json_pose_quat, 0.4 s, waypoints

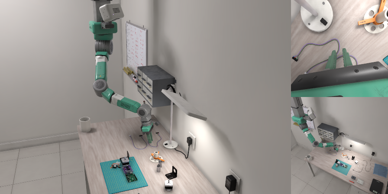R 517 182 48, 12 17 -98, 81 -58 0, 20. Base. Camera 2054 -397 1008, -88 31 -36, 33 94 0
{"arm": {"position": [0.517, 0.182, 0.048], "rotation": [0.048, -0.884, -0.456, -0.092], "gripper": 0.020}, "base": [0.000, 0.000, 0.000]}

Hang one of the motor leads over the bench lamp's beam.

{"arm": {"position": [0.526, 0.200, 0.019], "rotation": [0.021, -0.892, -0.449, -0.041]}}
